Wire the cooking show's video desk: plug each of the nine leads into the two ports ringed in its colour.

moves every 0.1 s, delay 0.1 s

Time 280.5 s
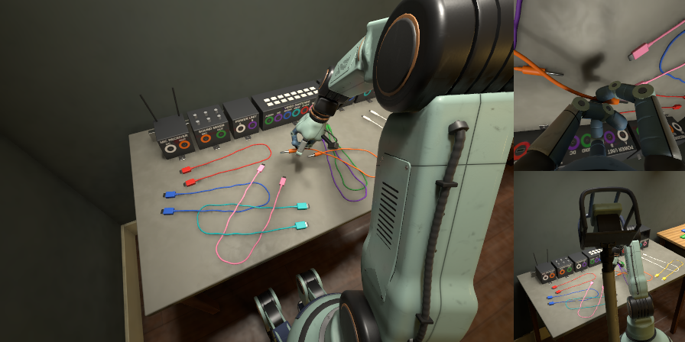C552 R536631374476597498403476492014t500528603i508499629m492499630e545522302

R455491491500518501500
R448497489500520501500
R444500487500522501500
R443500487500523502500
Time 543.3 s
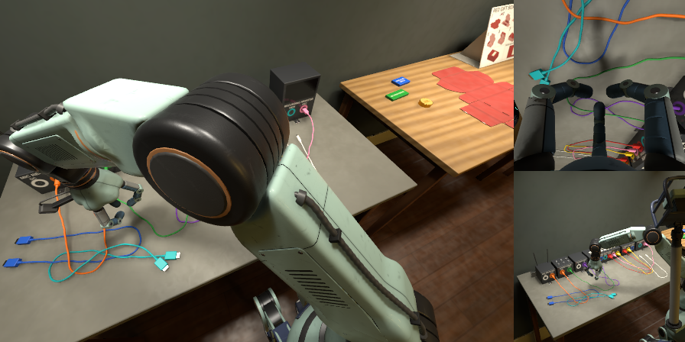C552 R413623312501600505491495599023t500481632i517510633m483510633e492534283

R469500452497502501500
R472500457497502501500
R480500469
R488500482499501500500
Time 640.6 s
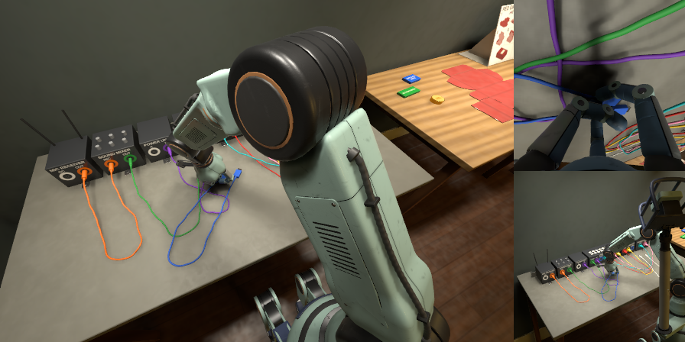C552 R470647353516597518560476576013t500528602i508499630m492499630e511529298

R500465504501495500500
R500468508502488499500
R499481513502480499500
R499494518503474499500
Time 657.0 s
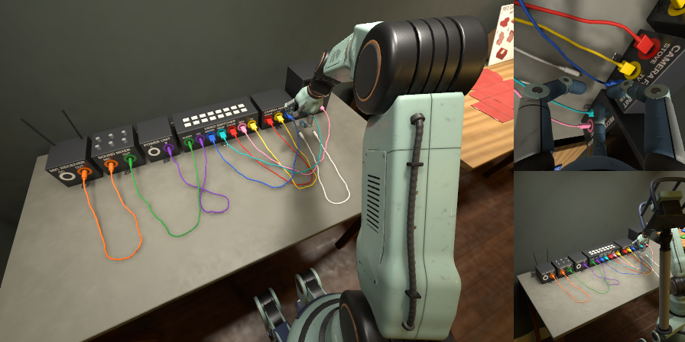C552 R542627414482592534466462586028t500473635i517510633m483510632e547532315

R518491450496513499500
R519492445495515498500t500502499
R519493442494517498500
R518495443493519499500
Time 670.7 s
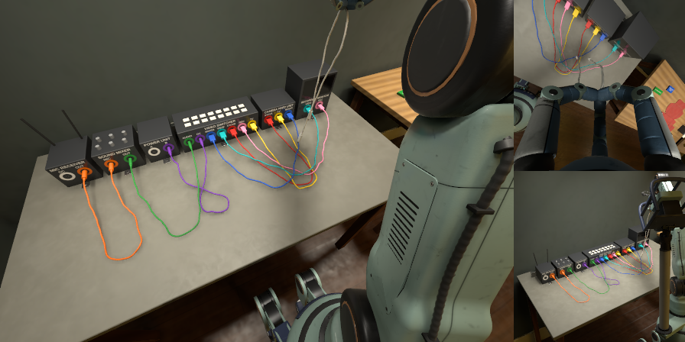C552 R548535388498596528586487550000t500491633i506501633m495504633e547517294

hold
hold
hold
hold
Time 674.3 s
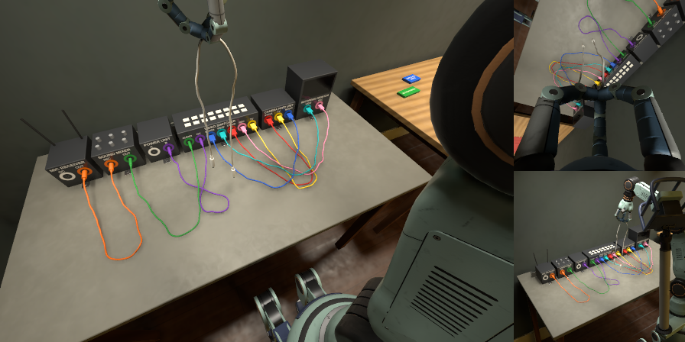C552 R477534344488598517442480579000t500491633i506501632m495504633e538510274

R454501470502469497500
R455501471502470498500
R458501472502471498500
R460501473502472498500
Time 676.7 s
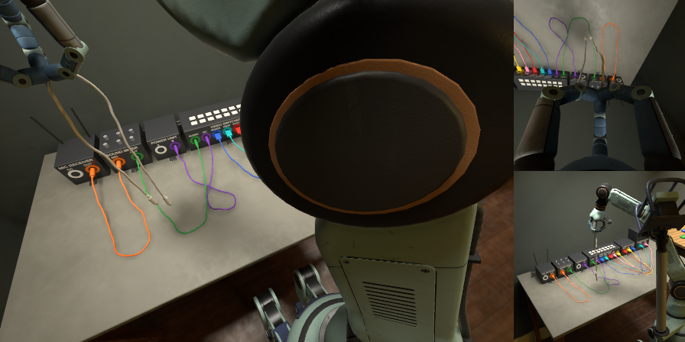C552 R435535315483598510402483492000t500491633i506501633m495504633e515518277

B500528500
B500530501
B500533501
B500534500
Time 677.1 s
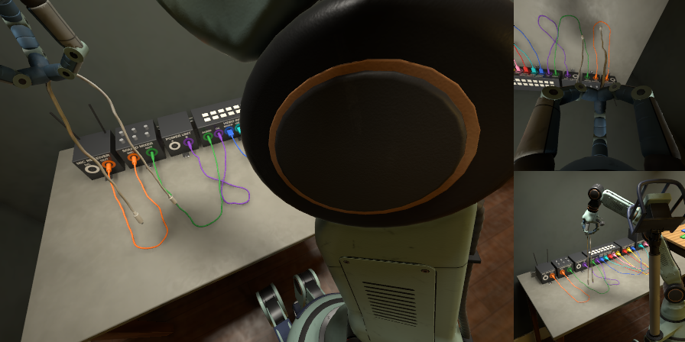C552 R435535315483598510402483492000t500491633i506501633m495504633e516517277

B499536500
B499537500
B500538500
B500537500
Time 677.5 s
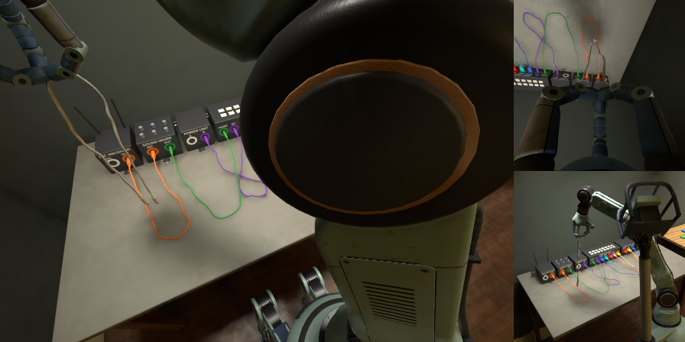C552 R435535315483598510402483492000t500491633i506501633m495504633e515517277

B500537501
B500537501
B500536500
B500534500
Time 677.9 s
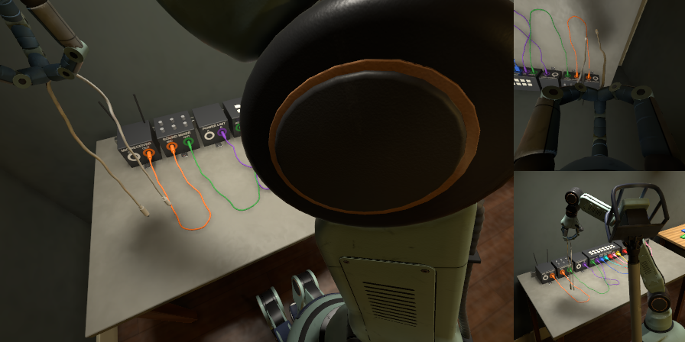C552 R435535315483598510402483492000t500491633i506501633m495504633e516517278

B500532500
B500529500
B500526500
B500523500
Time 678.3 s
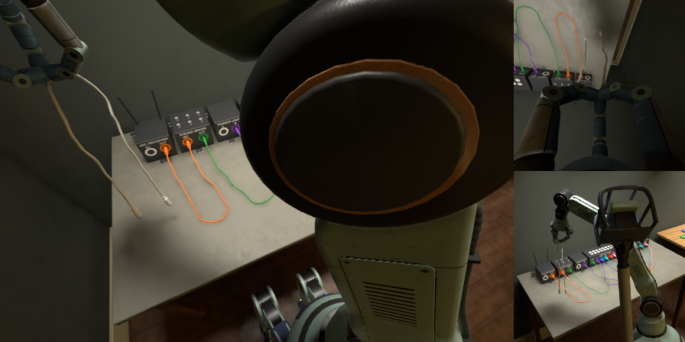C552 R435535315483598510402484492000t500491633i506501633m495504633e516517277

B500520500
B500516500
B500512501
B500508501
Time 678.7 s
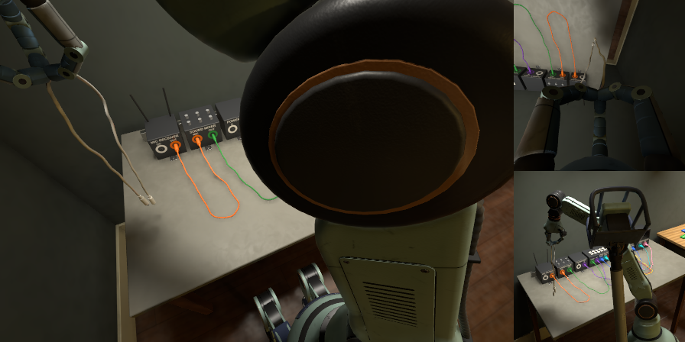C552 R435535315483598510402484492000t500491633i506501633m495504633e515517277

B500504500
hold
hold
hold
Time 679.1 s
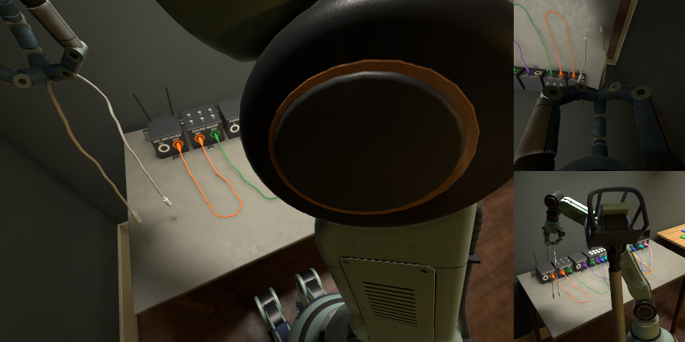C552 R435535315483598510402484492000t500491633i506501632m495504633e514517277

hold
hold
hold
hold
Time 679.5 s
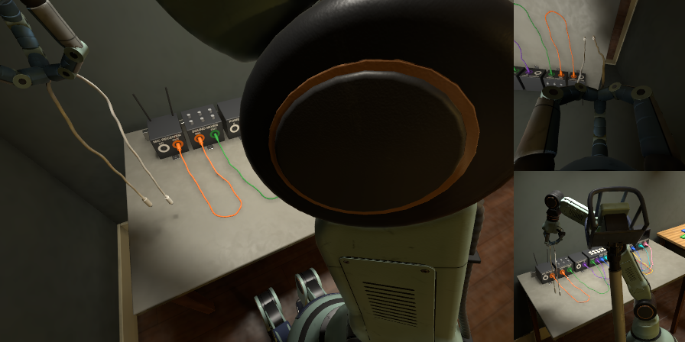C552 R435535315483598510402483492000t500491633i506501633m495504633e514517277

hold
hold
hold
hold
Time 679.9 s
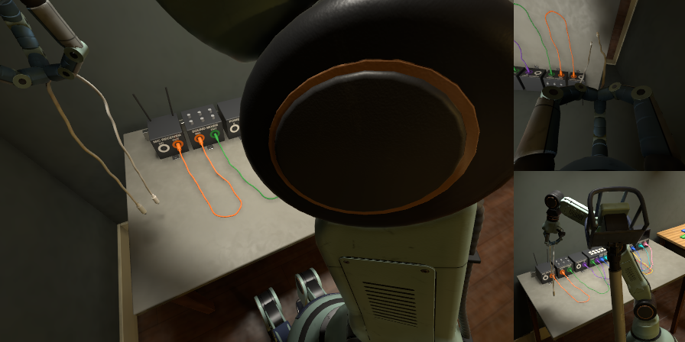C552 R435535315483598510402483492000t500491633i506501632m495504633e514517277

R503504503
R505508505500501500500
R504513504499501499500
R502517502499500497500
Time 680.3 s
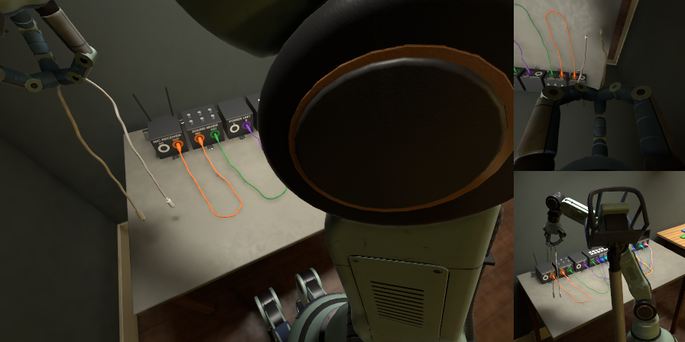C552 R436538316483598510402484493000t500491633i506501633m495504633e517517276

R504517501498500496500
R510516500497500495500
R517518501496500494500
R523522502496500494500
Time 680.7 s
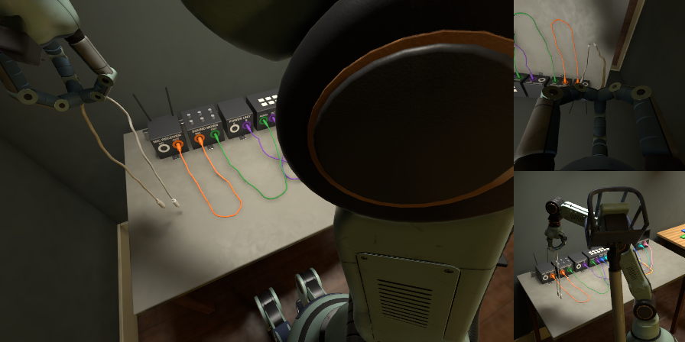C552 R440545317489599507401490493000t500491633i506501633m495504633e519516277

R528525502496500494500
R531527502497500494500
R536530502496500494500
R540532502496500494500
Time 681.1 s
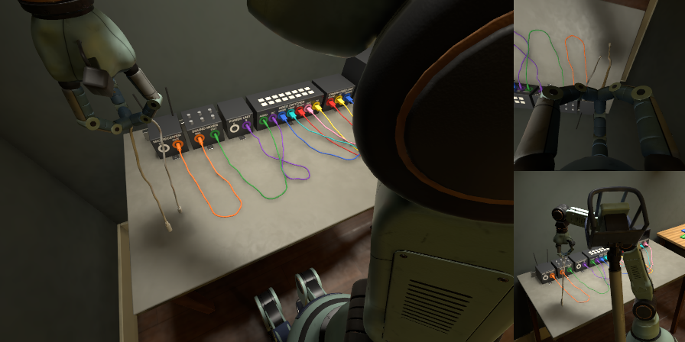C552 R453557318498600501400498493000t500491633i506501633m495504633e527513275

R544533503497500495500
R547534503498500497500
R548537502
R548541502501500501500
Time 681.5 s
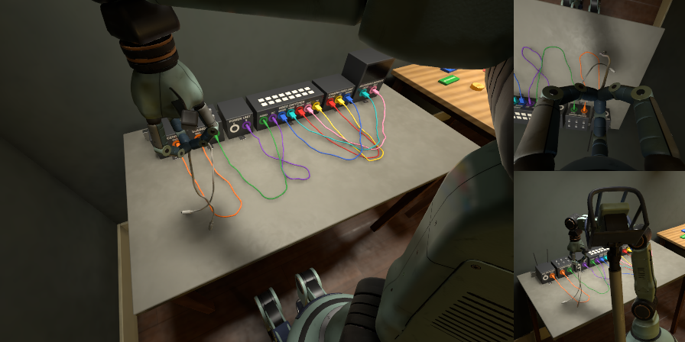C552 R473572319503600496400503493000t500491633i506501632m495504633e539509270

R547543503502500502500
R546545502503500502500
R544546502
R544548502
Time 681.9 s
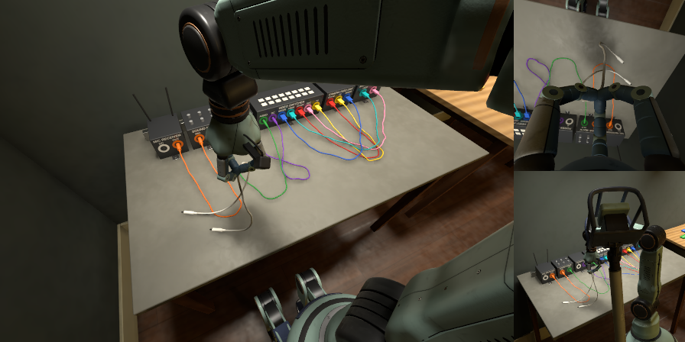C552 R493592320500600499400500494000t500491633i506501632m495504633e551507260

R543548503
R541546503
R538545502
R536545502
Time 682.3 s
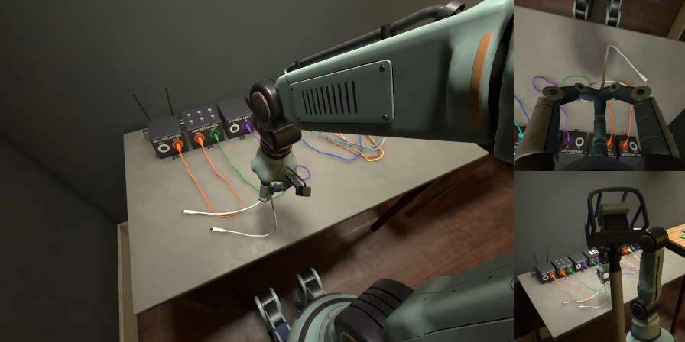C552 R512612321500600499400499494000t500491633i506501632m495504633e551506255

R534545502
R532543502
R528538502499500499500
R521531502497500498500
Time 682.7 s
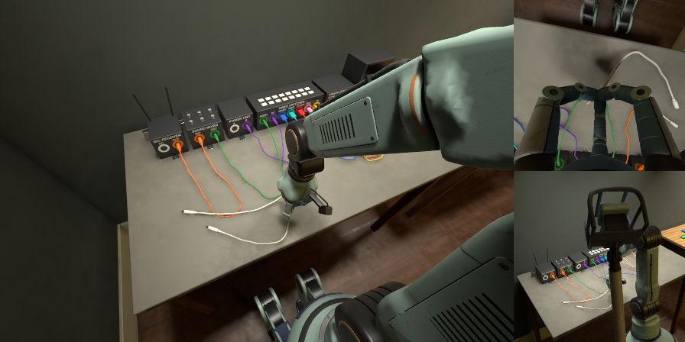C552 R527632321500600499400499494000t500491633i506501632m495504633e546507261

R517526502496500498500
R514522501495500498500
R512520501495500499500
R510517501496500499500
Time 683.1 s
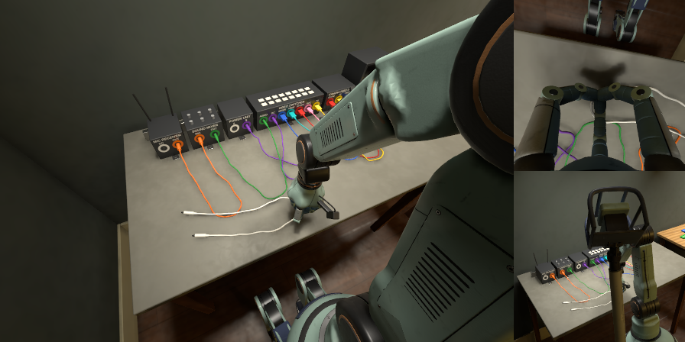C552 R534643321502600492400501494000t500491633i506501632m495504633e542509274

R506510501
hold
hold
hold
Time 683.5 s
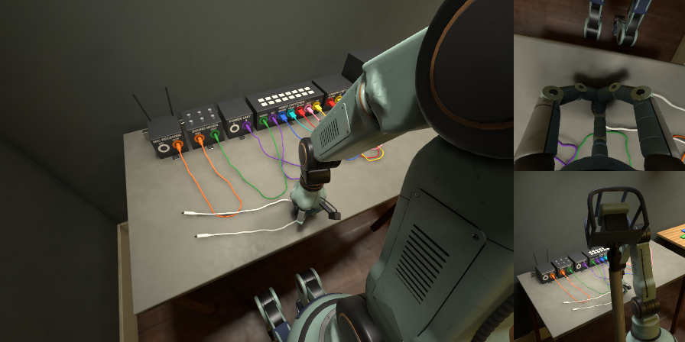C552 R536646322502599489400501494000t500491633i506501632m495504633e541511280

hold
hold
R499500499
hold
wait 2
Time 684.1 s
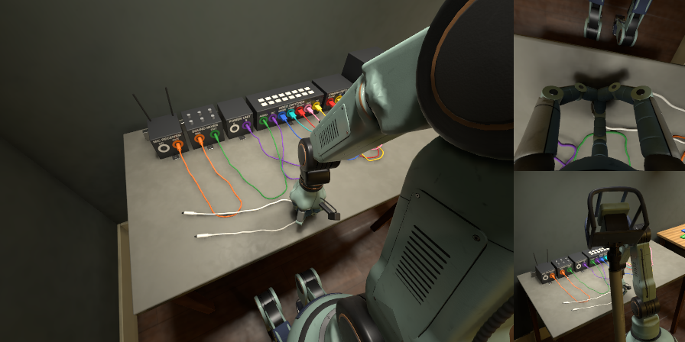C552 R536646321502599489400502494000t500491633i506501632m495504633e541511280

R500501500t500504497i494499495m507495494
R500502500t500499498i500503498m499499497
R500499500t500492500i508507500m491504499
R500495500t500490501i510509501m488505500
R500487500t500492501i509507501
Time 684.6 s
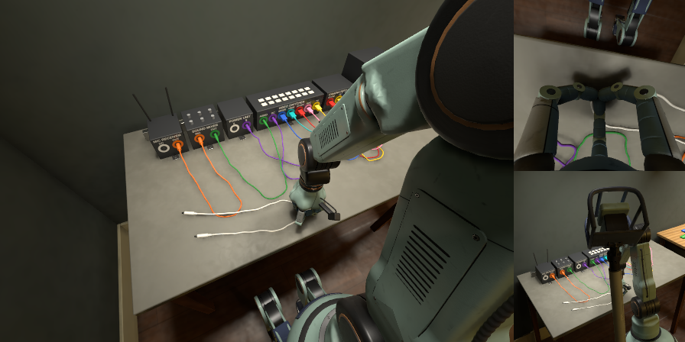C552 R536646321502599489400502494006t500487632i509504631m491505632e541511280

R499480500
R496474500
R491473501500501501500
R480482502500501502500
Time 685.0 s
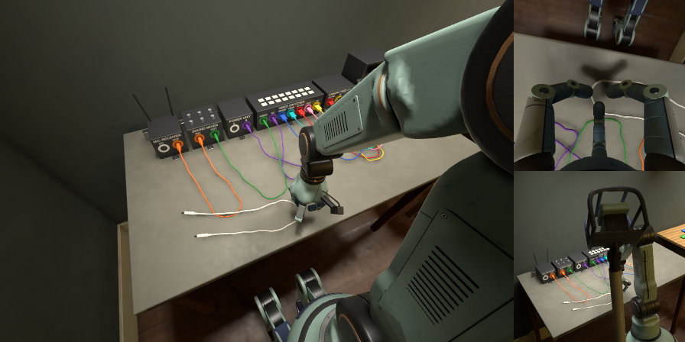C552 R535637322502599489400501494022t500481633i516510632m483509633e543509272

R467492503501502503500
R453499504501502505500
R443502504502502506500
R437503504502503506500
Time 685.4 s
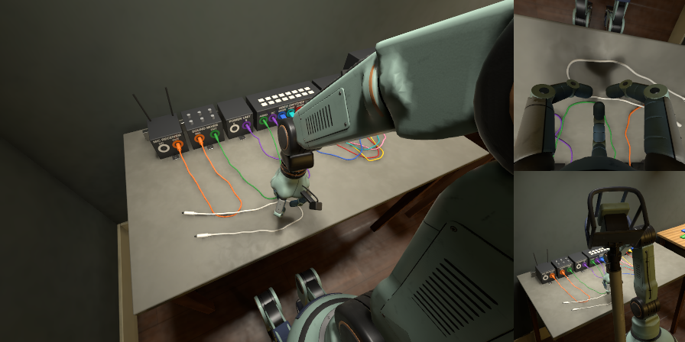C552 R518634323497600491400497496022t500481633i517510632m483509633e542509270

R435503504502503507500
R435503504502503507500
R434502505503503508500
R435502504503503508500
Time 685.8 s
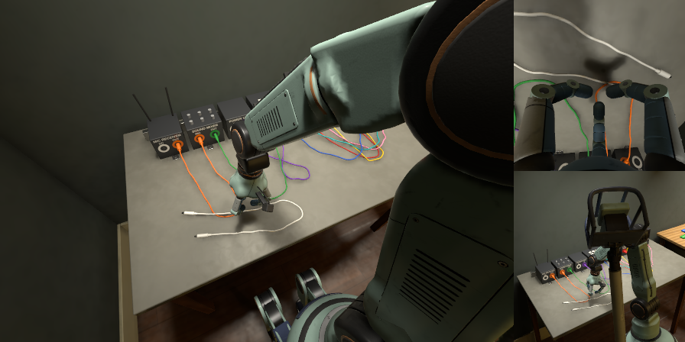C552 R486635325487599496401487501022t500481633i517510632m483509633e534512279

R437503504502503507500
R440503504502502507500
R446503504502502506500
R462502503502502505500
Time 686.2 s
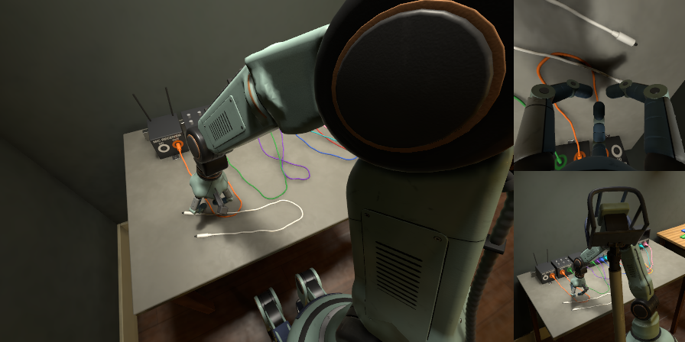C552 R463636327480598499402480504022t500481633i517510632m483509633e527516284

R476501502
R489500501
hold
hold
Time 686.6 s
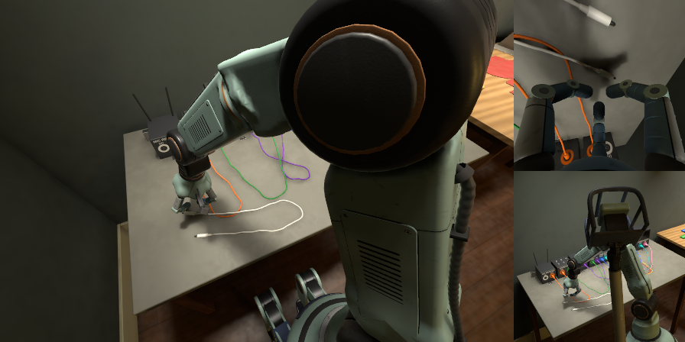C552 R454636327477597500403477505022t500481633i517510632m483509633e521518286

hold
Rt500513506
Rt500517501
Rt500523491
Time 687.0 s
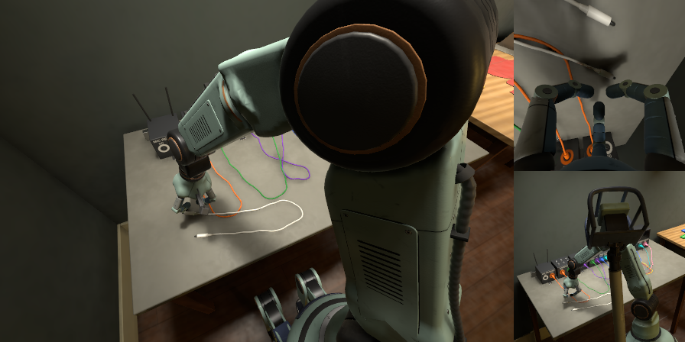C552 R454636327477597500403477505018t500486636i517510632m483509633e521518286

Rt500526481
Rt500524479
Rt500521478
Rt500515482
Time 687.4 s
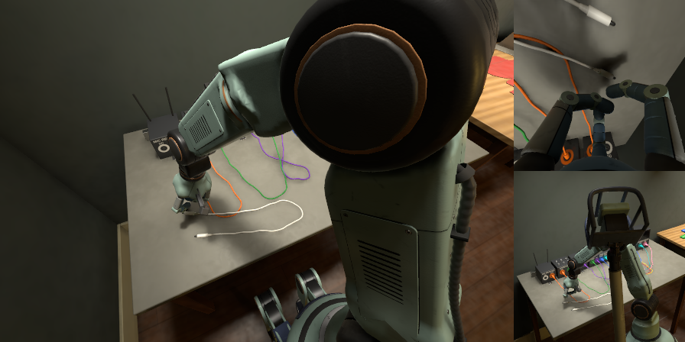C552 R454636327477597500403477505020t500517617i517510632m483509633e521518286

hold
hold
R501507497500501500500
R503515493500502501500
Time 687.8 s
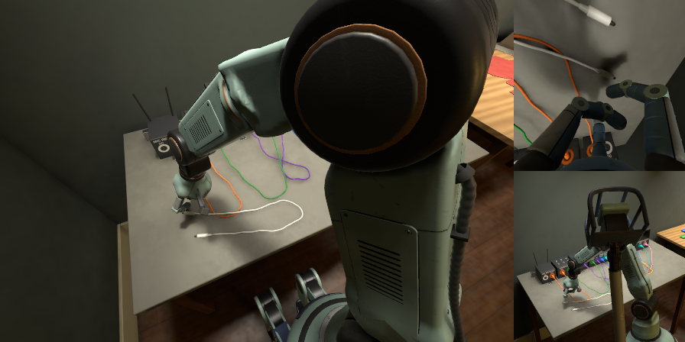C552 R454637327477597501403477505028t500528603i517510632m483509633e521518286

R504524490500503501500
R504528490501503500500
R502523493
R501514498
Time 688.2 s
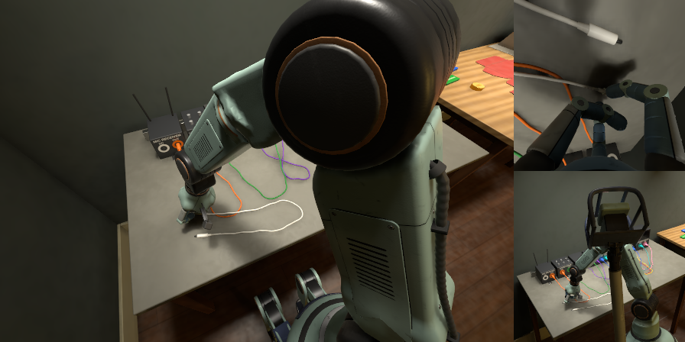C552 R456647323476597502403476509028t500528602i517510632m483509633e518520288

R501507500
hold
Rt500500499
hold
Ri491494502m510495502
Rt500500501i489494500
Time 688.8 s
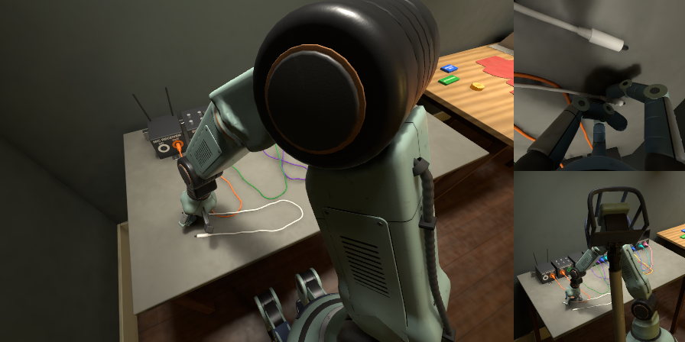C552 R456649323476597502403476509028t500528601i517510632m483509633e517521289

Ri487492495m510495502
Ri485491490m514491492
Ri484491485m515490485
Ri484494486m514491486
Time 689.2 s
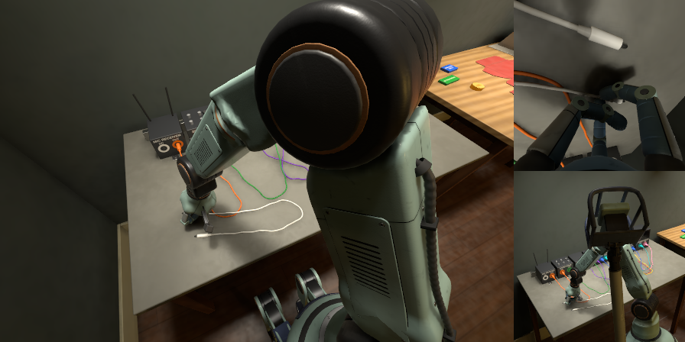C552 R456649323476597503403476509016t500528602i509503633m491505634e517521289

Ri485498488m513495489
Ri486501491m513499491
Rt500500499
Ri486502491
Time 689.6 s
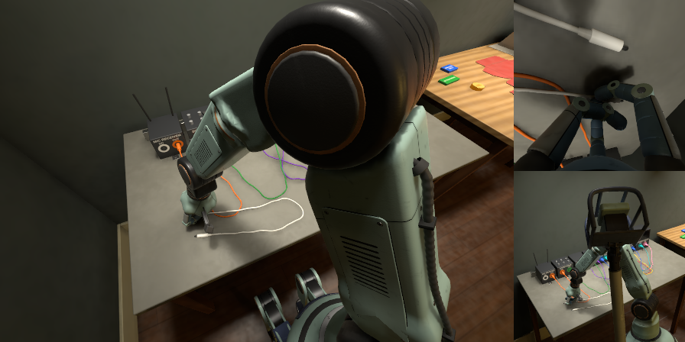C552 R456650323476597502403476509014t500528603i508497630m492500630e517521289

hold
hold
Rt500476523i507511503m493508502
Rt500454531i512515504m489511503
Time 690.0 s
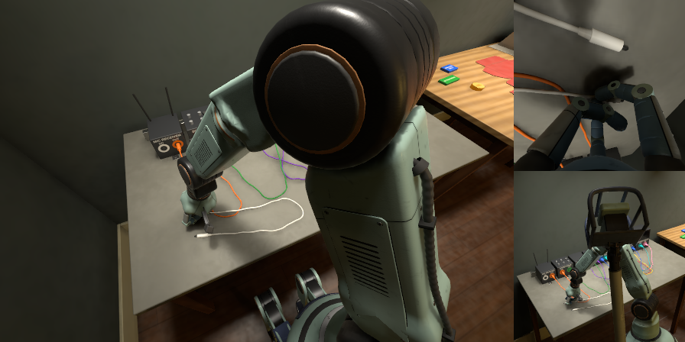C552 R456650323476597502403476509014t500528601i508498630m491500631e517521289

Ri513516503m488512502
Rt500472513i509509502m492508501
Rt500480509i502501500m499502500
R501502500t500482508i498497500m502498500
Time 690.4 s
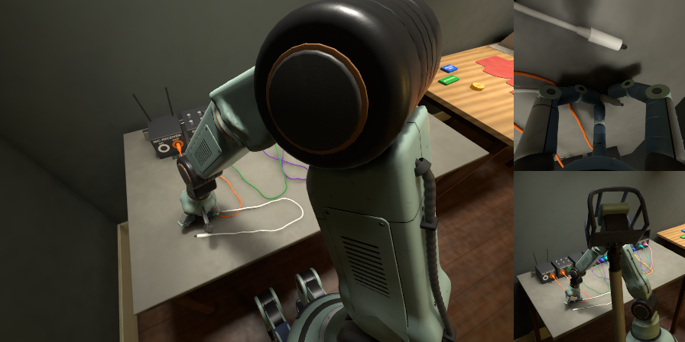C552 R456649323476597503403476509020t500491627i519513633m481512633e517521289

R501498500t500482508
R501493500499499500500t500483508m502498500
R501483504499496500500t500487507
R501474509500492500500i499499500
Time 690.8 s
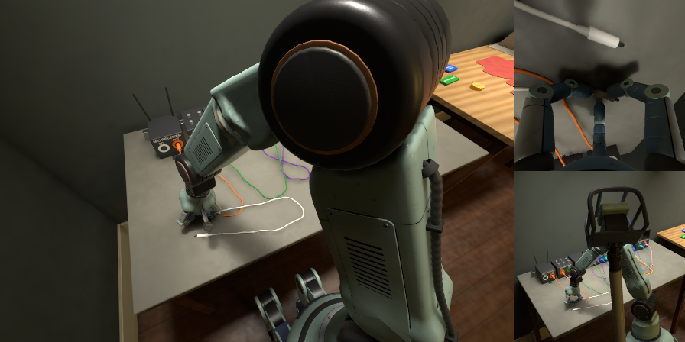C552 R456647323476597502403476508026t500476633i517510633m483510633e518520288

R501474510500491501500t500502500
R501481507500493500500t500509497
R500491504500496500500t500510496
R500497502t500508497
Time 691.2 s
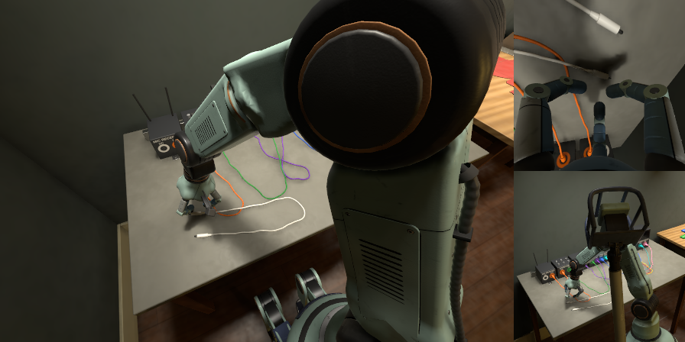C552 R456637327476597499403476497027t500473636i517510633m483510633e522518286

hold
hold
Rt500507504
Rt500516503
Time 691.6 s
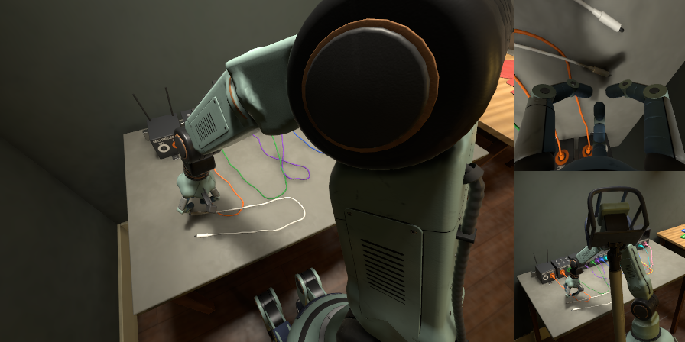C552 R456636327476597499403476496022t500481633i516509633m483510633e522518286

Rt500521495
Rt500526483
Rt500525480
Rt500522478
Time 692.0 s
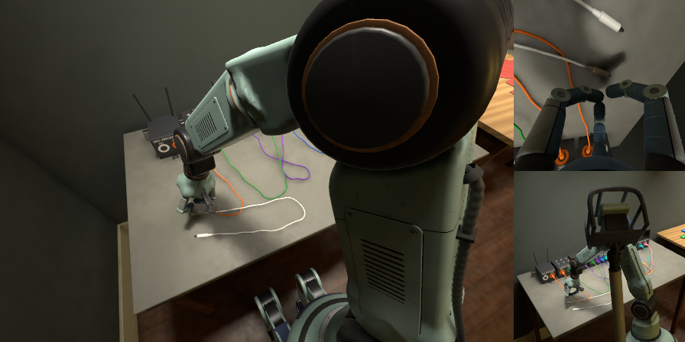C552 R456636327476597499403476496011t500502629i516509633m483510633e523518286

Rt500518480
hold
hold
R504506496
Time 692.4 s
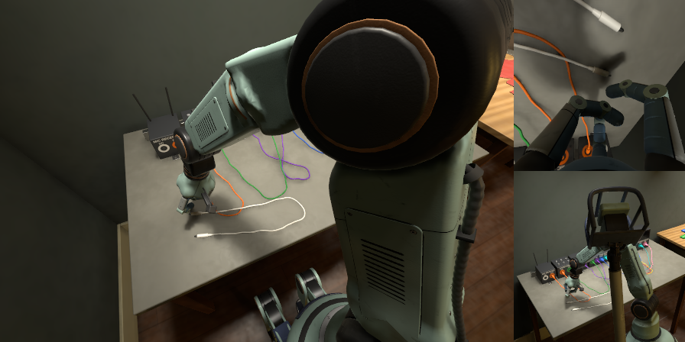C552 R456636327476597499403476496027t500527605i516509633m483510633e523518286

R510513493500499499500
R513520491
R512523491500499500500
R508520495
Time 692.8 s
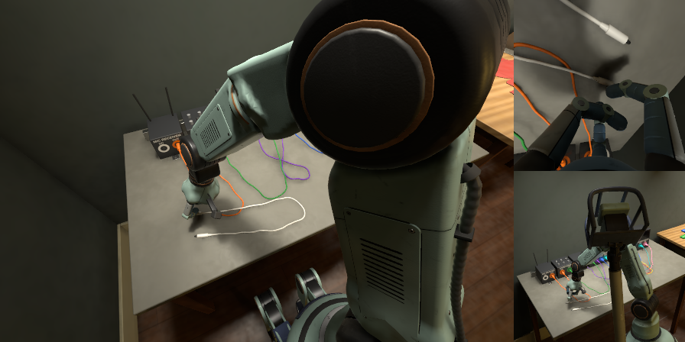C552 R460641325476597498403476496028t500529602i516509633m483510633e522518287

R503514499
R501508500
hold
Rt500500499
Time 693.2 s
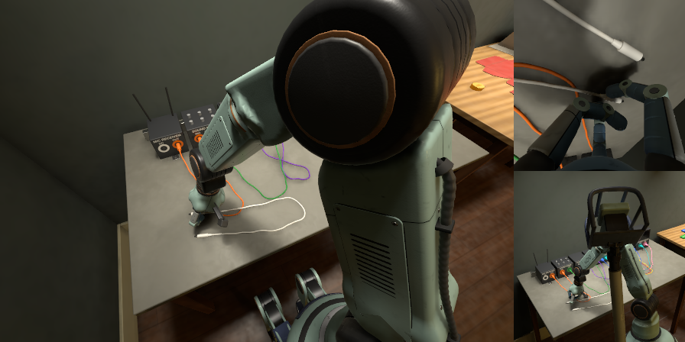C552 R462648323476597498403476495028t500528602i516509633m483510633e520520289

hold
Ri490495502m509494502
Rt500500501i489494499m511494500
Ri486492494m513492494
Ri485491489m515492489
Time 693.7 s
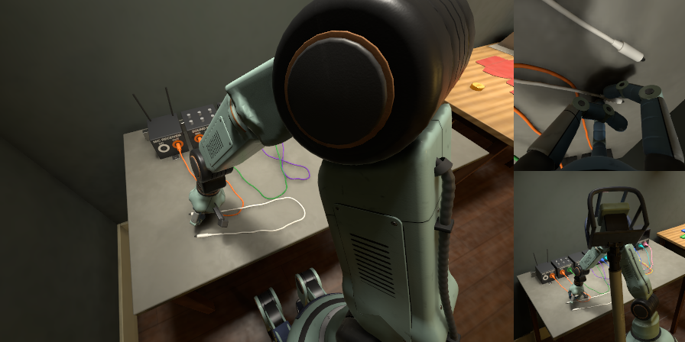C552 R462648323476597498403476495020t500529601i511506634m489506634e520520289

Ri484492485m516492485
Rm517495487
Ri484498487m516497488
Ri484500489
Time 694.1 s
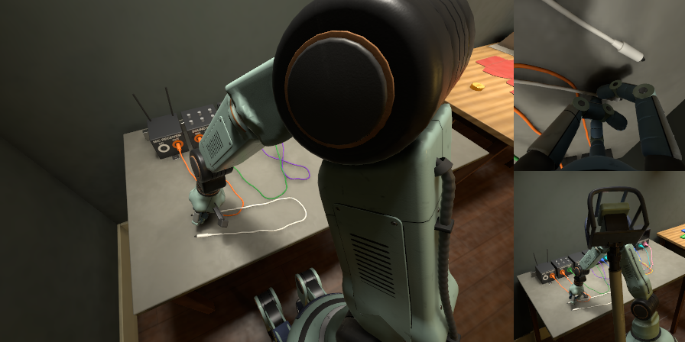C552 R462648323476597498403476495016t500529602i510499632m490500632e520520289

Rt500500499i486501492m513499492
hold
hold
R500495500
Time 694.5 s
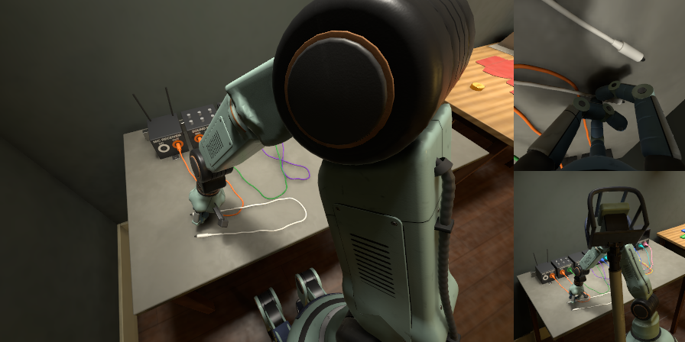C552 R462648323476597498403476495014t500529602i508499630m492500631e520520289

R500487500
R500474500
R500463501
R503459506500504500500
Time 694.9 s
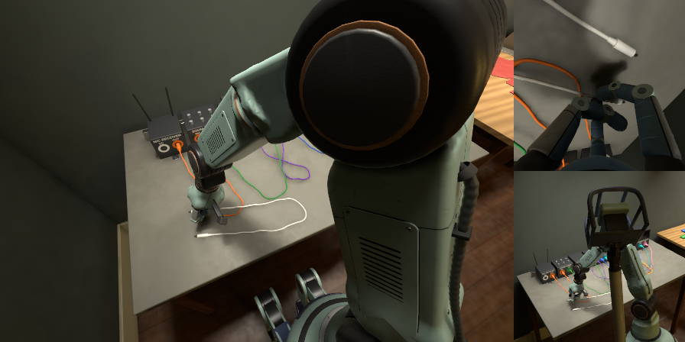C552 R462642323476597498403476495014t500529601i508499630m492500631e523517286

R506461514500509500500
R511474525500516500500
R516488535500522500500
R519497543500527501500
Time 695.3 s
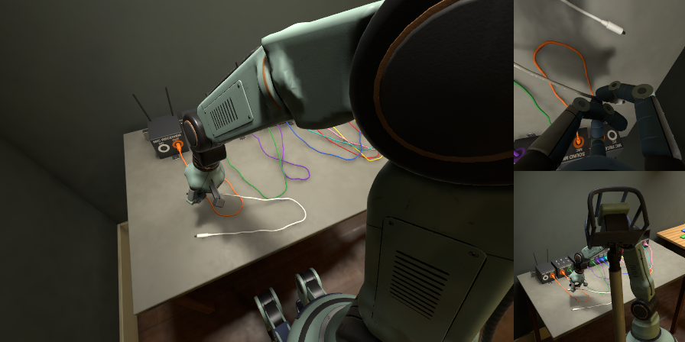C552 R465626330476597502403476508014t500528601i508499630m492500631e531513280

R522499548500530501500
R524500550501532500500
R523500551501532500500
R522500551501532501500
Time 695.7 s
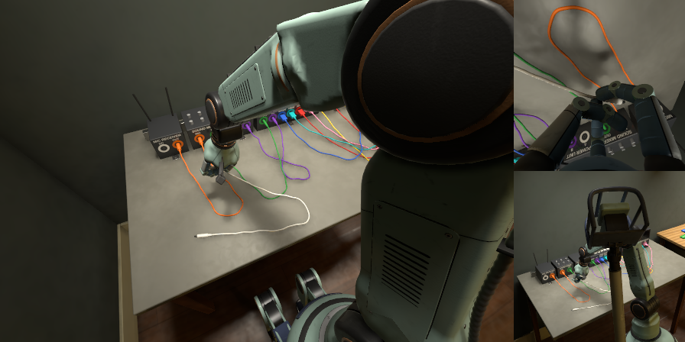C552 R474625350478597512416475549014t500529601i508499630m492500631e531515285

R523500550502532500500
R522501548502531500500
R520502547502530500500
R515508543501525500500
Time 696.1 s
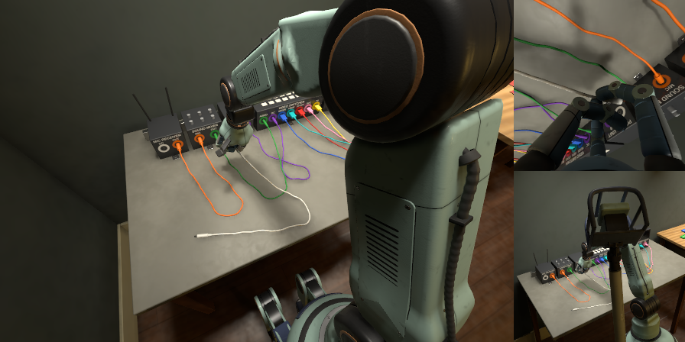C552 R484626372486597522448474582014t500528601i508499630m492500631e529519293

R508516538501518500500
R500525531501510500500
R494531524
R492524518
